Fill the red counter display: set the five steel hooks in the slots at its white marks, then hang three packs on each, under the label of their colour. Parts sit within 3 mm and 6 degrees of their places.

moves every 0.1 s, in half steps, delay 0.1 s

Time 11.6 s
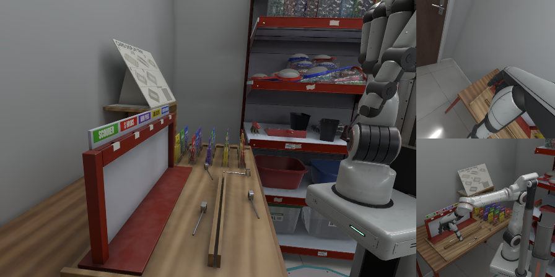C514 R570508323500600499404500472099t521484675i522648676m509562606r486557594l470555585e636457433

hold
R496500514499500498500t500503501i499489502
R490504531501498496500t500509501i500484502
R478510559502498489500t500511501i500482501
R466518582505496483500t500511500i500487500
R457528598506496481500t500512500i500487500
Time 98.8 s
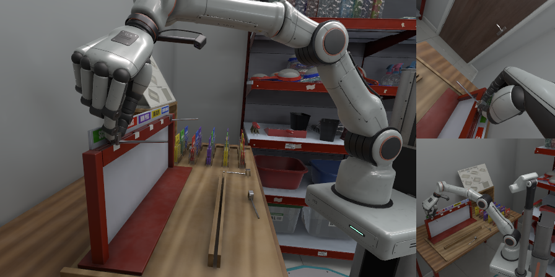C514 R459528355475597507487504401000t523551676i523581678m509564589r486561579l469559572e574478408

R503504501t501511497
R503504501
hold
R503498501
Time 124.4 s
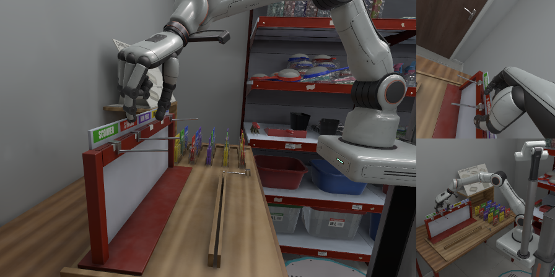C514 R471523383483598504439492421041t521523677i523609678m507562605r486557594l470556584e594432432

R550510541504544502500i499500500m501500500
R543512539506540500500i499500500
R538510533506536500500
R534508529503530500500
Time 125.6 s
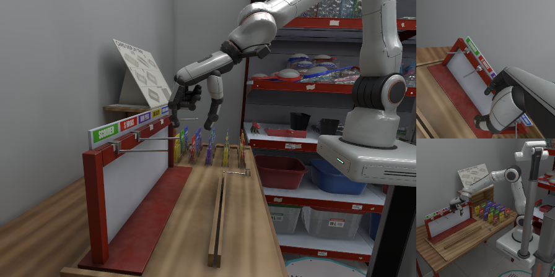C514 R495531404491598517401493488042t521523677i521610678m508562605r486557594l470556584e618421434

R550522550506552500500
R554526554506558500500
R555526556504558499500
R555530558506560497500
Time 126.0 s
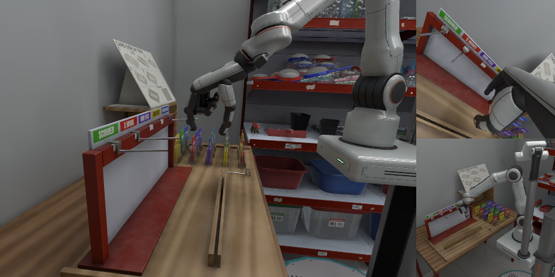C514 R507537415499598519405493529041t521523677i521610678m508562605r486557594l470556584e620420433

R553532557506560497500
R553534557504558496500
R553534557504560496500
R553534557504560496500
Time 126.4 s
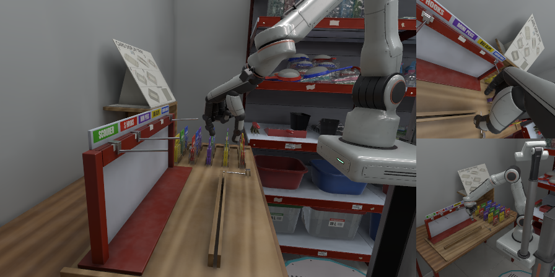C514 R520545429510598518431494572041t521523677i521610678m508562605r486557594l470556584e616422431

R552536555504558496500
R552540558504560496500
R551542557503560497500
R549542555502560496500
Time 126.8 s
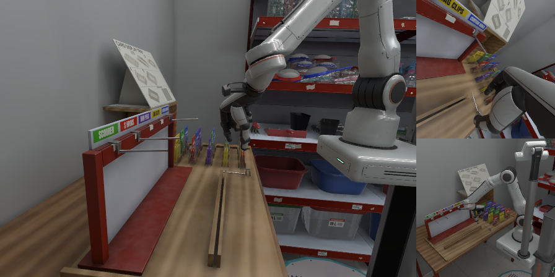C514 R530553439517598513464494593041t521523677i521610678m508562605r486557594l470556584e609425429

R549546555502560496500
R547550552502560496500
R545554551502560496500
R537554542502556496500
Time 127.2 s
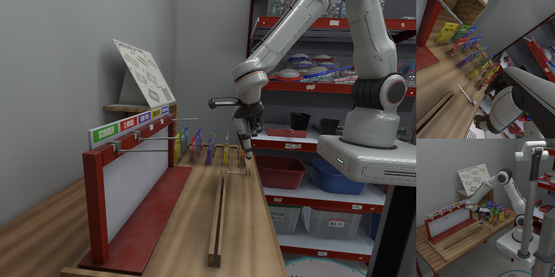C514 R541564450523597504510494599041t521523677i521610678m508562605r486557594l470556584e598430431

R528554531500548497500
R517544519501536499500
R508530512501520499500
R504514504500508500500
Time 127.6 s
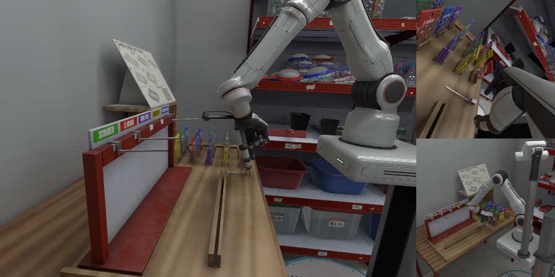C514 R545574454525597497537493593041t521523677i521610678m508562605r486557594l470556584e588436434

hold
R503498500500500500500
hold
hold
hold
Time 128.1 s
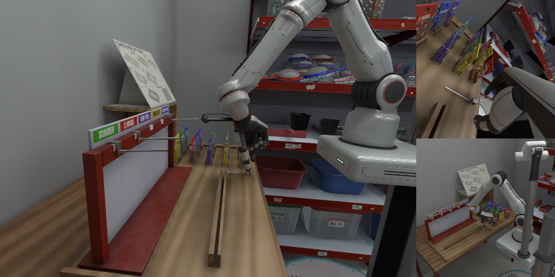C514 R545575454525597497538493592041t521523677i521610678m508562605r486557594l470556584e587437434

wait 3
R500502503t500507500i500494500
R498506507t500513500i500489500
R497512511500498500500t500513500i500488500
R495516512t500512500i500487500
R497516511500498500500t500502499i500497499
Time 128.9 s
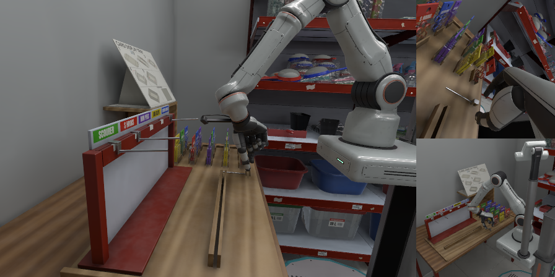C514 R544577456525597497537493593024t521535677i522599678m508562605r486557594l470556584e585438434

R500516508t500506498i500493498m500500498r500500498l500500498
R501516504t500502500i499497500m500500501r500500501l500500501
R501518504t500502500i500497500m501500500r499500500l501500500
R501514504t500504499i500495499m500500498r500501498l500500498
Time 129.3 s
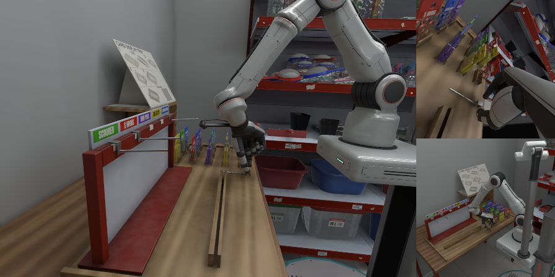C514 R543581457525597497536493593015t521541676i522593678m509562604r486557593l470555584e583441434

R503508503t500501500i500499500m500500501r500500501l501500500
Rt500502500i500497500m499500500r501500500l501500500
R503500500t500498501i499502501m500500502r500500502l500500502
Rt500501500i500499500
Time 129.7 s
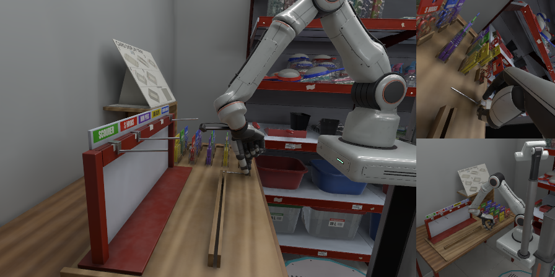C514 R543583457525597497536493593013t522542676i522591678m509562605r486557594l470556585e582441434

Rt500499500i500501500
Rt500501500i500498500
Rt500503500i500496500
hold
Rt500503500i500496500
Rt500503500i500496500
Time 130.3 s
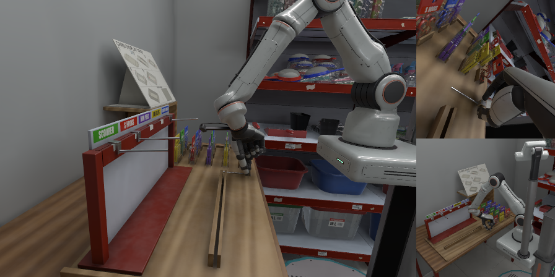C514 R543583457525597497536493593008t522545676i522587678m509562605r486557594l469556585e582441434

Ri500496500
Rt499503500i500496500
Ri500496500
Rt500503500i501496500
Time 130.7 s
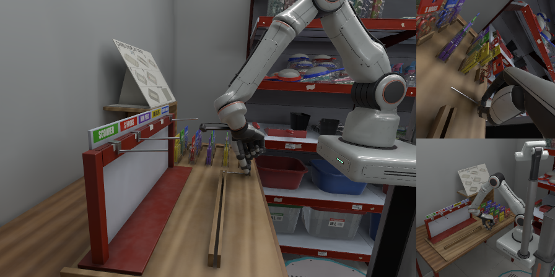C514 R543583457525597497536493593003t521548676i522583678m509562605r486557594l469556585e582441434

Rt500503500i500499500
Rt500502500i500497499r500500499l501500499
Rt501506498i501492497m500500497r500500497l501500497
Rt501510497i502487496m500499495r500500496l501501496
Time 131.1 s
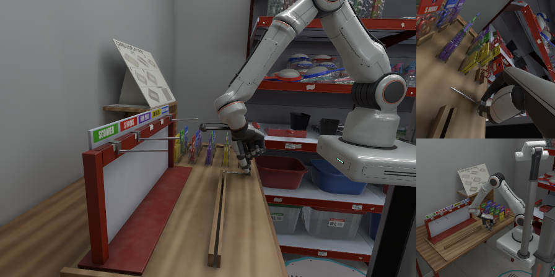C514 R543583457525597497536493593001t521549677i522582678m509562605r486557594l470556584e582441434

Rr500500496l501501496
Rt501511497m500500495r500500496l501501496
Rt501512497m500500495r500500496l501501497
Rr500501496l500501497
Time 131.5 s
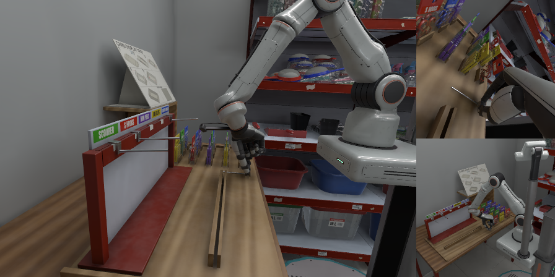C514 R543583457525597497536493593000t521550676i523580678m509562598r486557588l470557579e582441434

Rm500500496r500501496l500501497
Rm500500496r500501496l500501497
R501498501
R501492501m500500496r499501496l500501497
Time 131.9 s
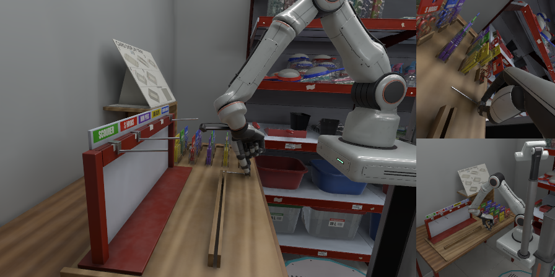C514 R543583457525597497536493593000t521550676i523580678m509562594r486558583l470558575e582441434

R501484501
R501466501499498501500m500501497r499501497l500501498
R501450501499494501500m500502498r500502499
R497442497500482500500
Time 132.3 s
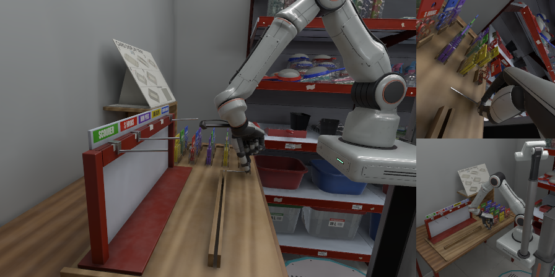C514 R543576458524597497534494594000t521550676i523580678m509563590r486559580l469559573e587437435

R491440492501468501500
R481444485500456503500
R471446480500448503500
R465450475500446503500
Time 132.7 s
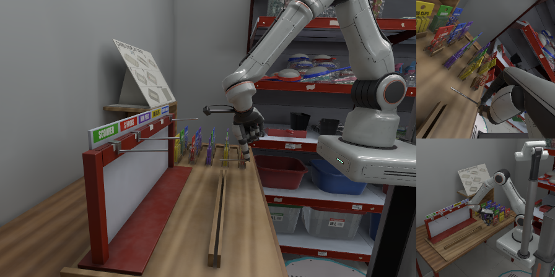C514 R539564455522597505504494600001t521550676i523580678m509564590r486560580l469560573e598429433

R461452471500442503500
R459454469499444501500
R458456468497444503500
R455456468496444504500
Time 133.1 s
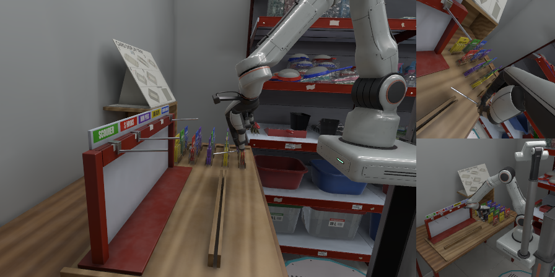C514 R530555449518598512466495594001t521550676i523580678m509564590r486560580l469560573e609424433

R458460468496444504500
R457460466497444503500
R455460465496444504500
R455462468496444504500
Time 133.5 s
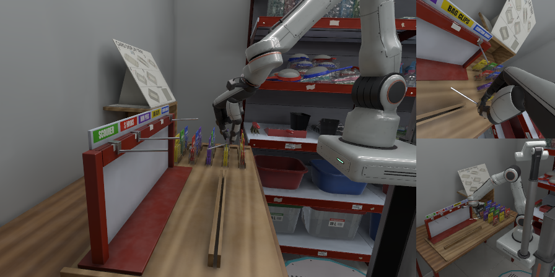C514 R520546442511598517429496570001t521550676i523580678m509564590r486560580l469560573e618421435

R455464468494444503500
R454466466494444503500
R452466465494444503500
R458468468494448503500
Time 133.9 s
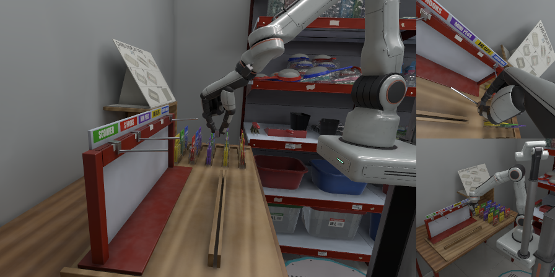C514 R508538433502598518404497529001t521550676i523580678m509564590r486560580l469560573e623419438

R459470469493450501500
R465474475493456501500
R469478480494464503500
R471480483494470503500
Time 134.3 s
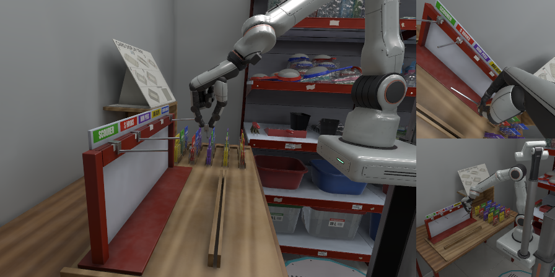C514 R500533427497599516400497498001t521550676i523580678m509564590r486560580l469560573e622419439

R473484481494470500500
R474484483494470500500
R474484483496472501500
R474484483496472501500
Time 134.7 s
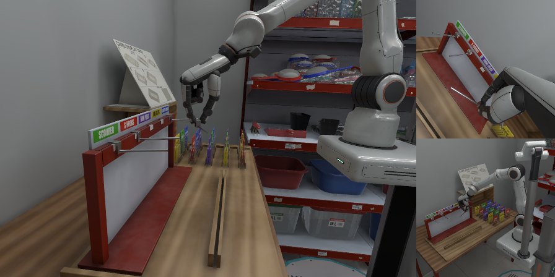C514 R494529423494599514403498474001t521550676i523580678m509564590r486560580l469560573e619420439

R473486481496470498500
R471486480496468498500
R467482476494464500500
R462480472493458498500
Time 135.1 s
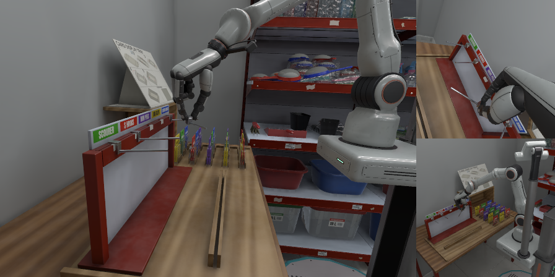C514 R487526418492599512413498452001t521550676i523580678m509564590r486560580l469560573e612423440

R454478469495450497500
R448480466495446497500
R447482464495444497500
R449486467493444495500
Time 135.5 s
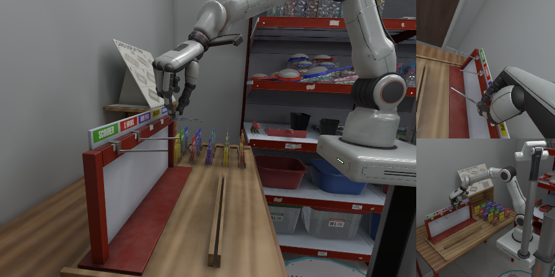C514 R476522410490599507438499422001t521550676i523580678m509564590r486560580l469560573e595431440

R453492472493446495500
R461502481495454497500
R471510491496464498500
R482512498496478498500
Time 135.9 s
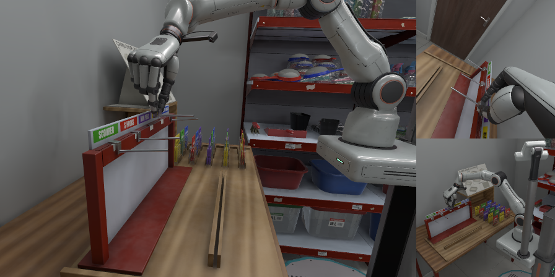C514 R467521404491600502472499404001t521550676i523580678m509564590r486560580l469560573e577445440

R490508501497492497500
R497502503499498499500
hold
hold
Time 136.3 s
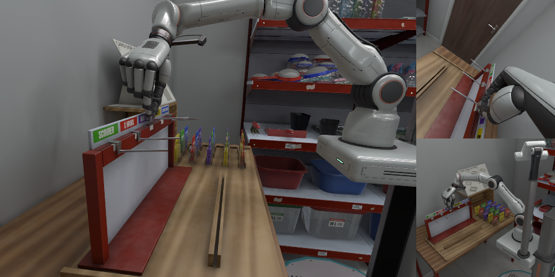C514 R464523404492600500479499402001t521550676i523580678m509564590r486560580l469560573e574449440

hold
R500500500
R500502500500500497500
R499504501500498494500
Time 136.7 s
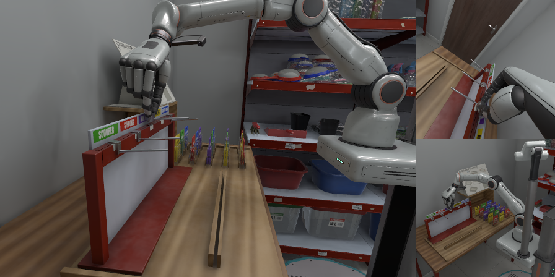C514 R464523404493600501479499402001t521550676i523580678m509564590r486560580l469560573e573450440

R499506501500496494500
R499508501502498496500
R500508500500500497500
R503508500
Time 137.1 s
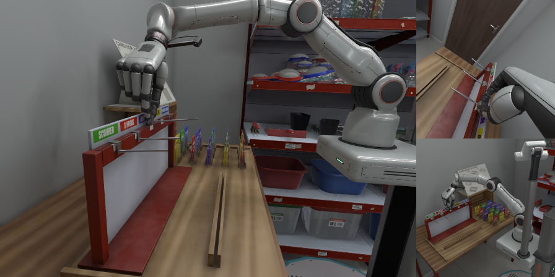C514 R463525404496600501480500402001t521550676i523580678m509564590r486560580l469560573e570454440

R503508503
R503508503
R501508501
R501508501
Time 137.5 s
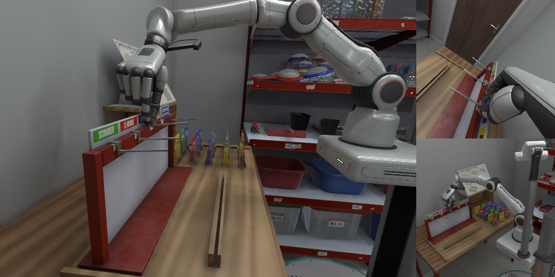C514 R463528404496600501480500402001t521550676i523580678m509564590r486560580l469560573e570455440

R501504501
hold
R503500500
hold
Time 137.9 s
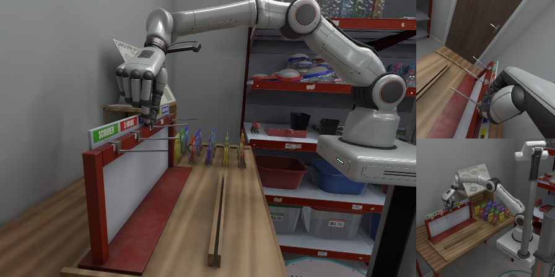C514 R463528404496600501480500402001t521550676i523580678m509564590r486560580l469560573e569455440

hold
Rt501508498i501493498
Rt500502500i500498500
Rt500499500i500501500
Rt500499500i500502500
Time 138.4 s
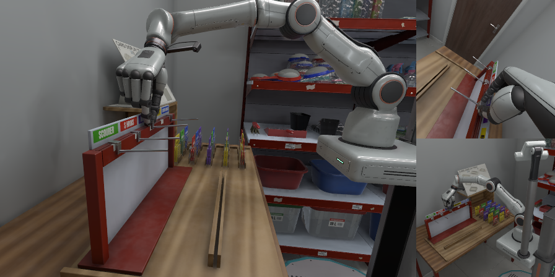C514 R463528404496600501480500402003t521548677i523580678m509564590r486560580l469560573e569455440

Rt500499499i500503499
Rt500498499i499504500
Rt500494499i498510500m500500503r500499502l500499502
R503498503t500493500i498513500m500501506r500498506l500500504
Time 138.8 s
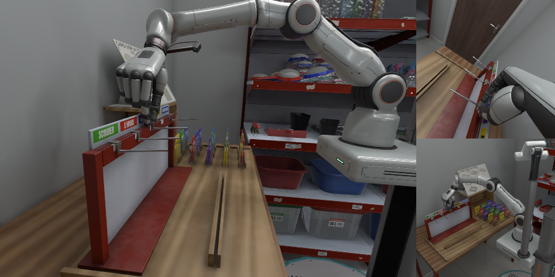C514 R463529404496600501480500402005t521546676i523582677m509564590r486560580l469560573e569455440

Rt500496501i498513501m500499507r500498505l500498505
Ri498509501m499498510r500498509l502496506
Ri499506501m499497507l501497507
Rm499498505r500499506
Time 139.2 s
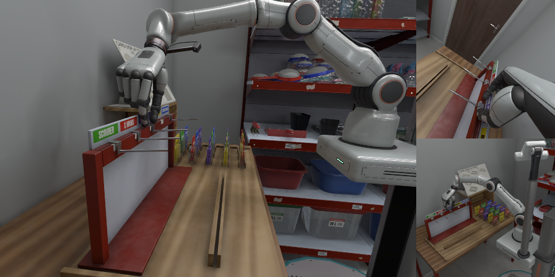C514 R463528404496600501480500402016t521541677i521595678m509562600r486557588l470556579e570455440

Ri500501500m500500503
R503496500i500499500m500500503r500500502l501500502
R503490500i500498500m500501503
R501476499i500497500r500500501
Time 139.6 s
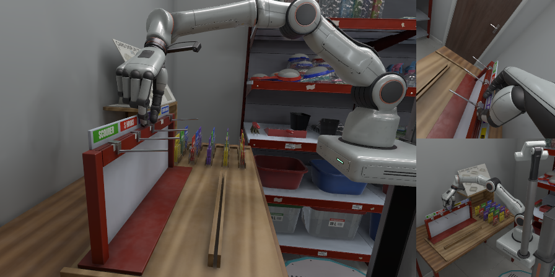C514 R463528404496600501480500402016t521541677i521596678m509561604r486557593l470555584e570455440

R500464494497500500500i500496500
R497468484490500501500i500496500
R494482476489500502500
R496500477492500500500
